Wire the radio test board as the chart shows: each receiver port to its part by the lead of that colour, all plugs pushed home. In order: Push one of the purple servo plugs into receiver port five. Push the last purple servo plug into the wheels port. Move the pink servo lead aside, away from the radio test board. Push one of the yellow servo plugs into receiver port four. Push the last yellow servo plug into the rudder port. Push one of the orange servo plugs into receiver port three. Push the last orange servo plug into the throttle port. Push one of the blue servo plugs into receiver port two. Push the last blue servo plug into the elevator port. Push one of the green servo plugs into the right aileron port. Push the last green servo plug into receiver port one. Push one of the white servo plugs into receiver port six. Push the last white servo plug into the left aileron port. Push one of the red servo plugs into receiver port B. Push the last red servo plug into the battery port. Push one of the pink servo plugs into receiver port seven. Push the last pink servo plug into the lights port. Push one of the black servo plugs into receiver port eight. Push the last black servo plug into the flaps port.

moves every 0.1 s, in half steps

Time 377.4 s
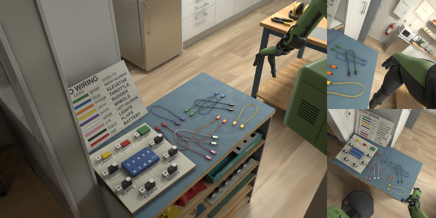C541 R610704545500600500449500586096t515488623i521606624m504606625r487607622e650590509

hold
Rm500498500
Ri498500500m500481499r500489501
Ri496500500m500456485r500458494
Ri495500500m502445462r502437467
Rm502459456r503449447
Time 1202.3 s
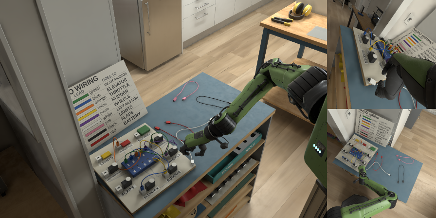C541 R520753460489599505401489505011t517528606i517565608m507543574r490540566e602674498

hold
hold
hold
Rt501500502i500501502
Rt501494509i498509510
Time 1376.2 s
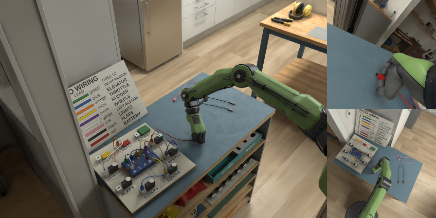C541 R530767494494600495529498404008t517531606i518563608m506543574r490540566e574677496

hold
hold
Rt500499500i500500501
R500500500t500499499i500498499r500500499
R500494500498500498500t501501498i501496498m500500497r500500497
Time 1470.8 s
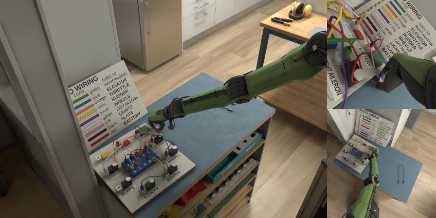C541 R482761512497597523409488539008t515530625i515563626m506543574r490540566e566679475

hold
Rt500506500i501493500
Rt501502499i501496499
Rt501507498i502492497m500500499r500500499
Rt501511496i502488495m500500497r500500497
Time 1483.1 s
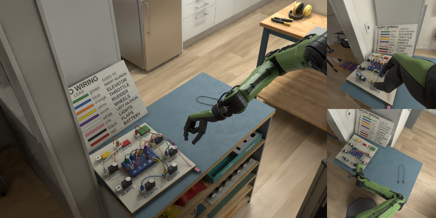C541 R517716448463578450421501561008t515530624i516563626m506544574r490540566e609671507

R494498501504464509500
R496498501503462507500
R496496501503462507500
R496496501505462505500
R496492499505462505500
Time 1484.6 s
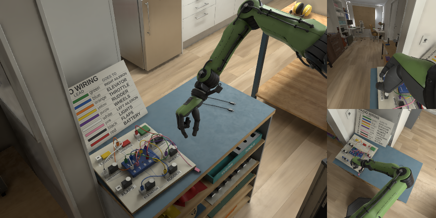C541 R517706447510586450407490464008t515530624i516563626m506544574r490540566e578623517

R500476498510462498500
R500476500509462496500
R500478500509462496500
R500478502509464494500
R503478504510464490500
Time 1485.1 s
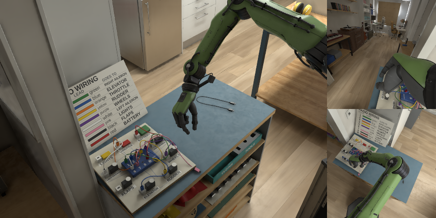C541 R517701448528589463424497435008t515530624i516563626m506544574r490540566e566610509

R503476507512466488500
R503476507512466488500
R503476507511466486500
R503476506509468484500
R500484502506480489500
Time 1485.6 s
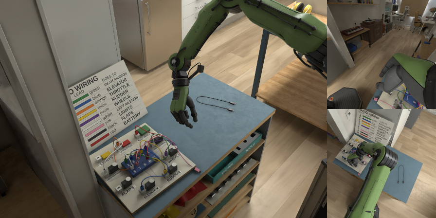C541 R519695450547587482446512416008t515530624i516563626m506544574r490540566e555599496

R500494500
hold
R502498502
hold
R500504500
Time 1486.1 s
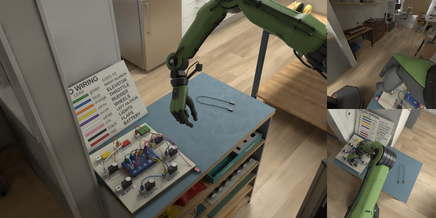C541 R519694450548586483448513416008t515530624i516563626m506544574r490540566e553598495

R500514498e500512498
R500526498e500524498
R500536500e500536498
R498542500e500540498
R500552500e500546498
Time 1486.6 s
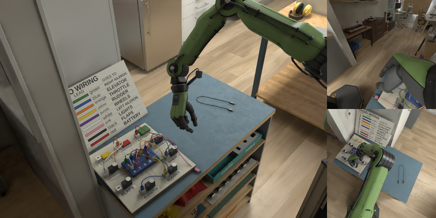C541 R519701450548586484447513416008t515530624i516563626m506544574r490540566e553605495

R500560498e498550498
R500558498e498548498
R498552498e500548498
R498548498e500546500
R498548498e500546500
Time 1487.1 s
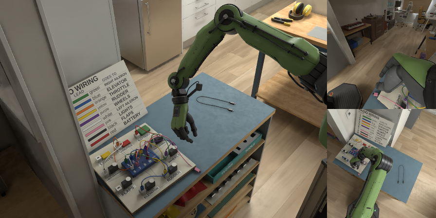C541 R520716450547587484447513416008t515530624i516563626m506544574r490540566e553618495

R498548498e500546498
R498552498e500546498
R498552498e500546498
R498550498e500546498
R498548498e500546498
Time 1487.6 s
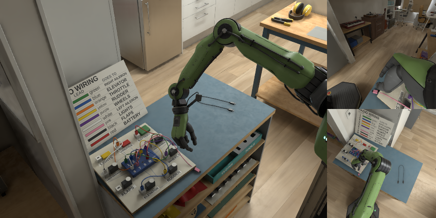C541 R520729451547587484447513416008t515530624i516563626m506544574r490540566e553630495

R498546498e500546498
R498548498e500546498
R498550498e500546498
R498550498e500546498
R498550498e500546498
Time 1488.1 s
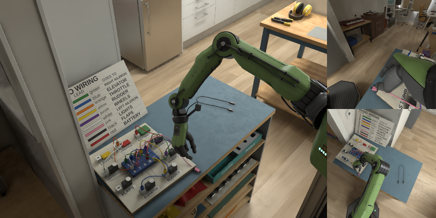C541 R519741451547587484447513416008t515530624i516563626m506544574r490540566e553643495

R498550498e500546500
R498548498e500546500
R498544498e500544500
R498536498e500542500
R498524498e500528500
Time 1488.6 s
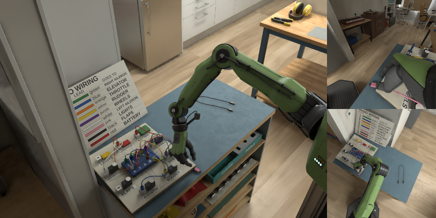C541 R519751450547587484447513416008t515530624i516563626m506544574r490540566e553655495

R500512498
R502504500
hold
hold
hold
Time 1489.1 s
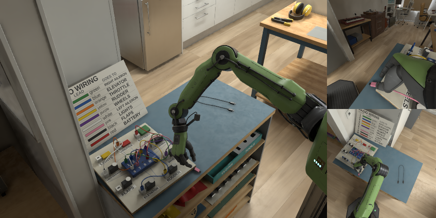C541 R519753450547587483447513416008t515530624i516563626m506544574r490540566e553656495

R508512498500502500500
R516522499498506500500
R520528498498508500500
R516528499500508502500
R510526498503506504500
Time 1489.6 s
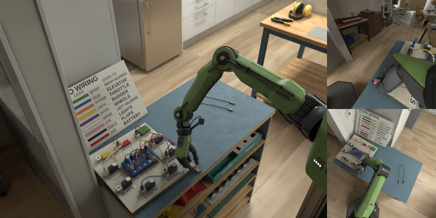C541 R523759450546587481443512419008t515530624i516563626m506544574r490540566e555659497

R507522497505504505500
R504518497
R504514499503502504500
hold
R500502500502500502500
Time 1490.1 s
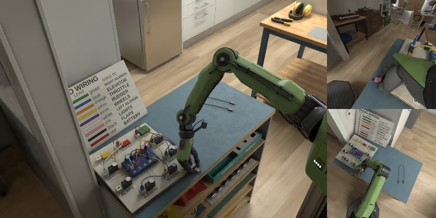C541 R523762450543589482441512420009t516530625i516563626m506544574r490540566e555661498

Rt499500500
Ri499501500
Rt499501500i500496500
Ri500495500
hold
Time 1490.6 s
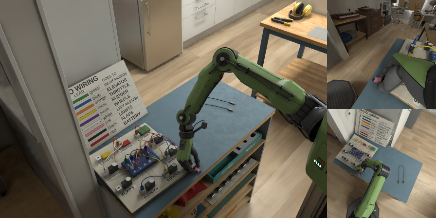C541 R523762450543589483441513420007t515530625i516559626m506544574r490540566e555660497

Ri501494500
Ri501495500
Ri501494500
Rt500504499i500498499
Rt500509498i500494498m500500499r500500499
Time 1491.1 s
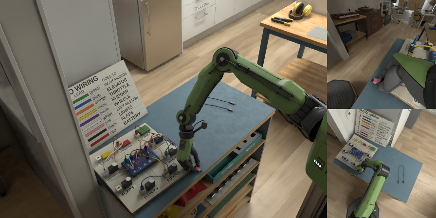C541 R523762450543589483441513420005t515530625i516555626m506544574r490540566e555660497

Rt501513497i501492496m500500497r500500497
R500494500498500498500t500508498i501495498
R500488500495498497500t500506498i501496498m500500497r500500497
R498478500493496495500m500500497r500500497
R500472500493494493500t500505499i501494498m500500497
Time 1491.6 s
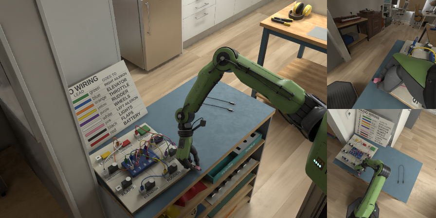C541 R523760450544588481442512419003t515532624i516556625m507544570r490540562e555660498

R502468498492494489500r500501498
R502466498492494489500
R502476498
hold
hold
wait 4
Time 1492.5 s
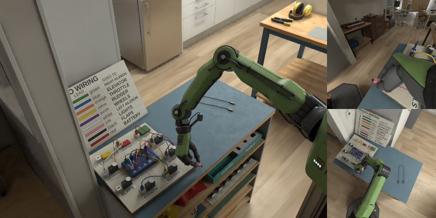C541 R524754449550584478446511416004t515531625i516555625m507544568r490541560e555659498

hold
R485476495496496509500t501509498i501492498m500500498r500500499
R467450490491490518500t501509497i501491497m500500497r500501498
R457428488489486527500t501510497r500501497
R455420488488486531500i502490497m500500497
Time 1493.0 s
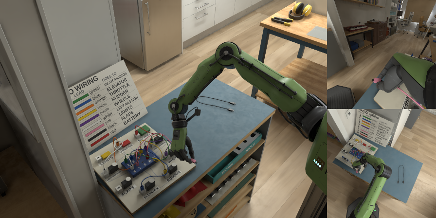C541 R516743447540588476452499412003t515532624i516555626m507544565r490542558e557656498

R457416488486486531500m500501498r500501498
R460416492488486533500m500501498
R462414493488486533500t501512497i501489496
R463414497488488533500t501510498i501491497
R465416499486492533500
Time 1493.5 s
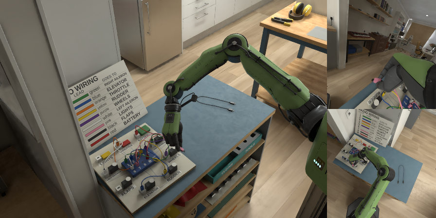C541 R505721445516594470466477409003t515532625i516555626m507545563r490543556e563650501

R467420500486494535500t501510497i502490496
R468424502486496535500t501509497
R466430505488500535500t502510497
R464436505488504535500i501491497
R464444505488508535500
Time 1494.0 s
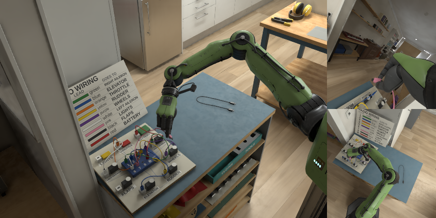C541 R495703446487591460477458412003t516532624i516555626m507545563r490543556e569649506

R462452505488512533500t501510498
R460462506488516533500
R458472504490518531500
R458480504494522530500t501510497i502489496e509532517
R458488502495524527500
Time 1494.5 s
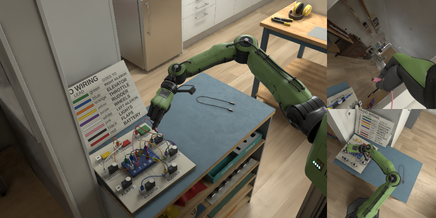C541 R483694448457580458477445419003t516532625i516555626m507545563r490543556e574657511

R458492504499526529500t501509497i502490496
R462502503503528526500t501510497i502489496
R464502505505528526500i501491497
R469506506509528523500i501490496
R473508507512528522500
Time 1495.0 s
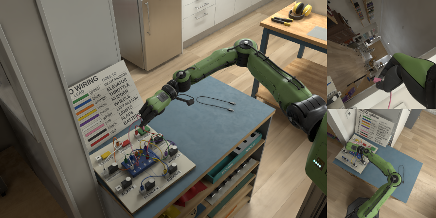C541 R473694450432569475470443423003t516532624i516555626m507545563r490543556e575662513

R479508508516528521500i502490497
R483508509518528521500t500510497
R488508512520526519500
R493506516521526516500
R497506517523526516500
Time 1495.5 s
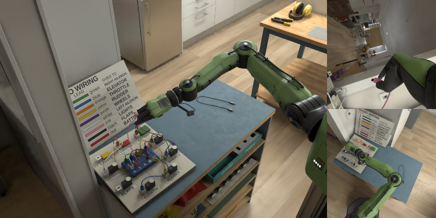C541 R469696454420559501462450422003t515532624i517555626m507545563r490543556e575664514

R502506520525524515500
R506506521525524513500
R509504527525526512500
R512504530524526510500
R515506534524526510500t502509498i501490496
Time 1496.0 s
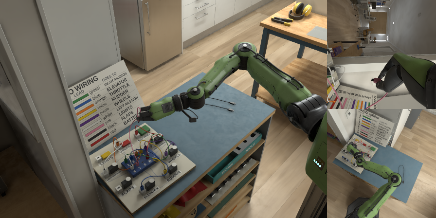C541 R471697461417546532449462423003t515532624i517555626m507545563r490543556e575666514

R518510539524528508500
R519514545521532504500e503528504
R521518553516534501500e502528502
R523526557514536499500e505544505
R526536558509536496500t501512496i502489496e507548503
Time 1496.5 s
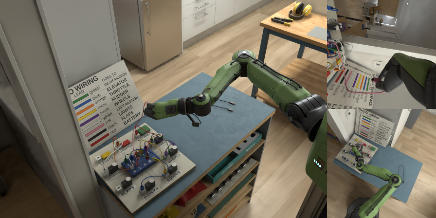C541 R476700474429536560430473434004t516531625i516554625m507545563r490543556e577676516

R525542556505532493500t501514496i502487495e504526501
R517526537501520494500t501516495i502485494
Rt501517494i503483493e500498500
R502502502500502500500t502515495i503485494e500500500
Rt501509498i502491497m500500499r500500499
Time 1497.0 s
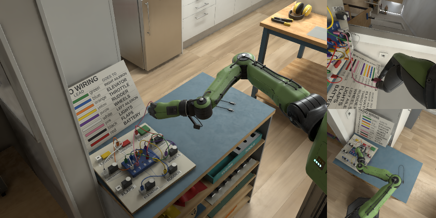C541 R480706483440537571420477445003t516532624i517554626m507545563r490543556e577679516

hold
hold
hold
B505500501
B516500503
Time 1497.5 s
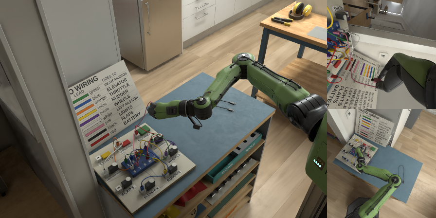C541 R479706482440537571420476445003t516532625i517555626m507545562r490543555e577679516

B531500506
B545500509
B556501512
B562501513
R500500498 B563501512
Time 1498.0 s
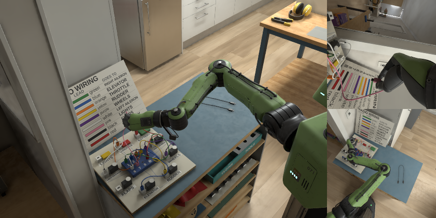C541 R452706466438537569422477442003t516532625i517555626m507545562r490543555e551679504

B560501511
B554501511
B544500508
B530500504
B515500503
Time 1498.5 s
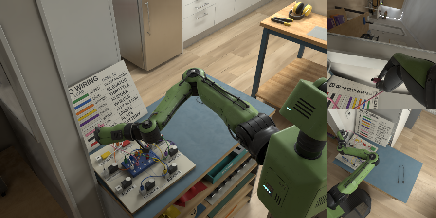C541 R429707451436537567424477440003t516532625i517555626m507545562r490543555e525679492

hold
hold
hold
hold
hold
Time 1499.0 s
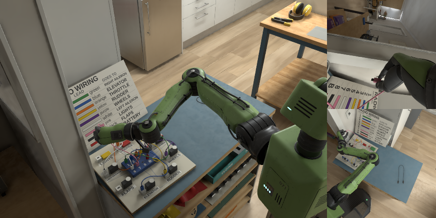C541 R430706451436537567424477440003t516532625i517555626m507545562r490543555e524679491

hold
hold
hold
hold
hold
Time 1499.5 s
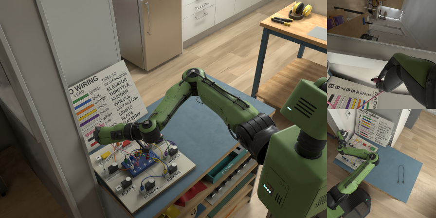C541 R430706451436537567424477439003t516532625i517555626m507545562r490543555e524679491

R487512515504500497500t502510497e493464495
R471528530505500493500e483432487
R459546539504498487500t502511497i501490496e475424478
R459562539503496483500t502512496i502487495e468434472
R468578533500496480500t502514496i502486495e463446464
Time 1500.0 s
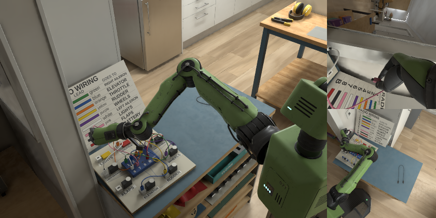C541 R422716459438541567423486438003t516532624i517555626m507545562r490543555e520666487

R478586523498494478500t502516495i502484494
R486588511497492476500t502518494i502482492
R490584502495494474500t502520493i503480491
R493574497494496479500
R497558496493500483500
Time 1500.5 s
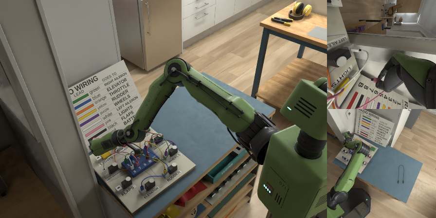C541 R419737461445555563425499434003t516532624i518554626m507545562r490543555e508658476

R500534498494500491500
Rt502517495i501483493
Rt502511497i500489496
R500500500500500500500t501509498i500491497
hold
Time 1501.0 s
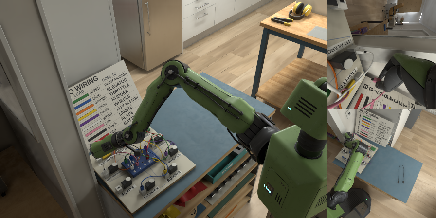C541 R419740461446558562424499435003t516532625i516555626m507545562r490543555e506657473

hold
hold
hold
R500498500
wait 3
R500504500e500506500
R500516500e500518500
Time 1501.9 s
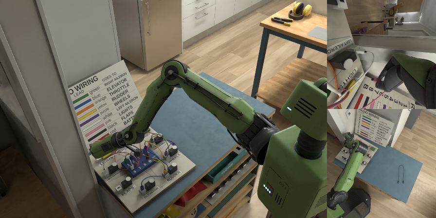C541 R419741461446558562424499435003t516532625i516555626m507545562r490543555e506657473

R500532500e500532500
R500540500e500540500
R498534500e500536500
R500518500e500520500
hold
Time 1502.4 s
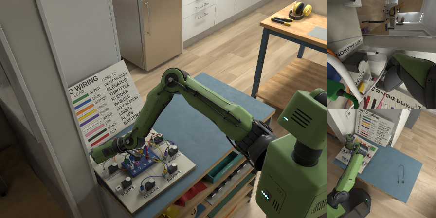C541 R419748461446558562424499435003t516532625i516555626m507545562r490543555e506665473

hold
hold
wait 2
R500502500t500510497
R500504500
R498504500500500498500
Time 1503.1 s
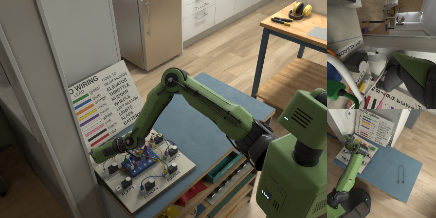C541 R419748461447558562424499435003t516532625i516555626m507545562r490543555e506665473

R498504500
R500504502
R500502502
R498502500
R496502499
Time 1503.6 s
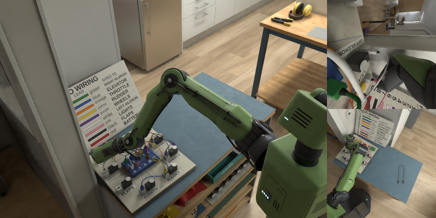C541 R418749461447558562424500435003t516532625i516555626m507545562r490543555e505665472

R498504498502500500500
hold
R500504502
hold
R500502500
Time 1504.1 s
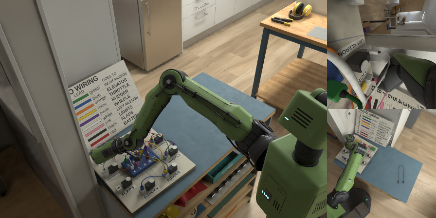C541 R418750461448558562424501435003t515532624i516555626m507545562r490543555e504665471

hold
Rt501510497i502489496
hold
hold
R500502500
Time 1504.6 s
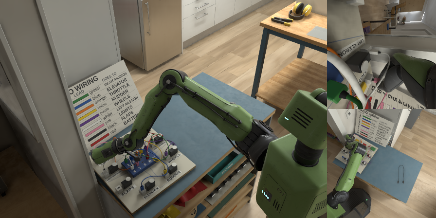C541 R418750461448558562424501435003t515532624i516555626m507545562r490543555e504665471

R502504502500500498500t501512497i502487496
R504504501t501514496i502486495
R504504501t502516495i503483493
Rt502518494i503481492
Rt502520493i504479491
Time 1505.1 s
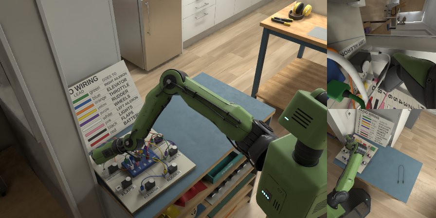C541 R419750461448558562424501435002t514533624i516555626m507545562r490543555e504665471

Ri504478491
hold
Rt503524491i505475488m500500501
R503506504t504530487i506469483
R503508506t504531487i506468483
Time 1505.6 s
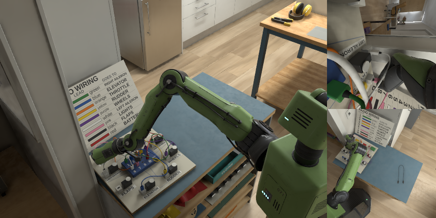C541 R419750461448558562424501435002t514533624i516555626m507545563r490543555e504665471

R503512506
R503514504500502498500
R503516504t505531486i507466482
R503518506501500496500
R505518505501500496500
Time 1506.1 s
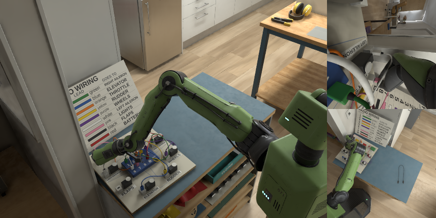C541 R419752461449559563424502436000t513535624i516556626m507545563r490543555e503665470

R505516505
hold
R503514506
hold
hold
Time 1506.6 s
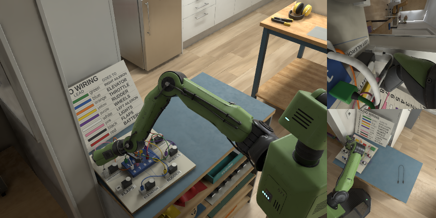C541 R419753461449558563423503436000t512536623i516557627m507545563r490543555e502665469

R498502502500500500500
hold
hold
hold
hold
R500500500500500500500
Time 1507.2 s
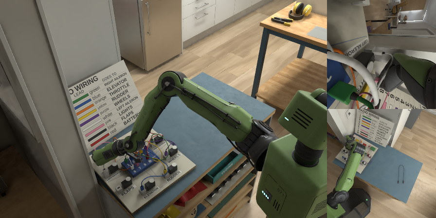C541 R419752461449558563423502436000t512535624i516557627m507545563r490543555e503665469

hold
hold
hold
R500500500
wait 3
Rt506530487i507465482
Rt505525490i506472486m500500501r500499502
Rt503511497i502489495m500500502r500498506
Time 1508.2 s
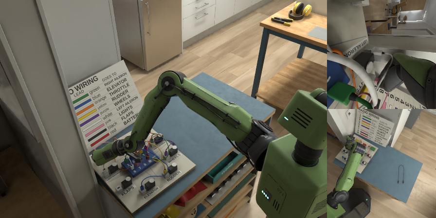C541 R419752461449558563423502436001t513535624i516556626m507545564r490542556e503665469

Rt502498500i499505499m500497508r500498506
Rt502496500i499507499m500499509r500499505
Rt502495500i499507499r500499506
Rt502496500m499501504
Rt501499500i500502500
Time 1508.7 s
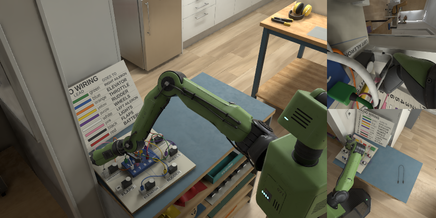C541 R419752461449558563423502436010t516529624i515564625m506544574r490540566e503665469

Rt500501500
R502498500
R506494501500498500500
R509482496499498504500
R514466487500496508500
R518452478500496512500
